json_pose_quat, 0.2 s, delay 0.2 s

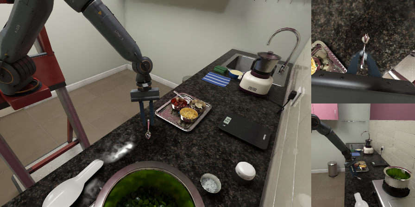R 572 305 23, 30 -16 -94, -77 -63 -15, 28. Camera 933 -148 565, -47 66 -59, 78 62 6
{"arm": {"position": [0.572, 0.305, 0.023], "rotation": [0.003, 0.885, -0.433, 0.173], "gripper": 0.028}}

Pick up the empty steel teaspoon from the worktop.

{"arm": {"position": [0.578, 0.298, 0.017], "rotation": [0.004, 0.884, -0.433, 0.175], "gripper": 0.000}}
